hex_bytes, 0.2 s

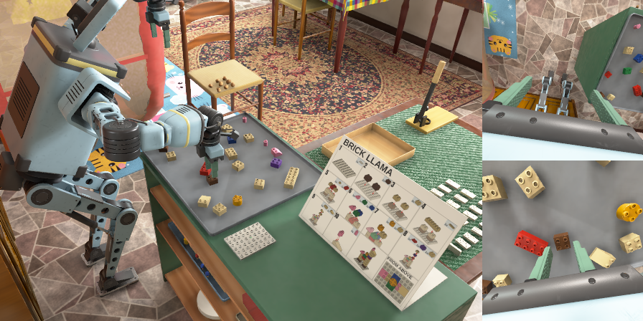R -102 975 1184, 0 100 0, 45 0 -89, 40. L -319 719 1687, 0 100 0, 55 0 -84, 110. Base. Camera 1036, 0 62 78, 100 0 0

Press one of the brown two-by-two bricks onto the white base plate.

8027FA8997FF7FE81DA26800800800800800800000800800800
